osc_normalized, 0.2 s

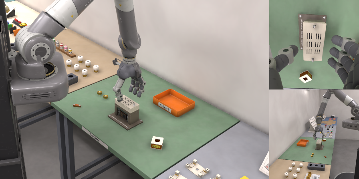R 465 209 148, 0 0 -100, 88 47 0, 73, tips 0 -49 176, 30 47 178, 0 47 178, -30 47 178. Base. Camera 62 -1297 1123, 24 82 -52, 97 -25 4

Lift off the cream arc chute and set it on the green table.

[-0.008, -0.003, -0.132, -0.010, 0.008, 0.002, 0.03, 0.000, 0.000, 0.000, 0.000, 0.000, 0.000, 0.000, 0.000, 0.000, 0.000, 0.000, 0.000, 0.000, 0.000, 0.000]
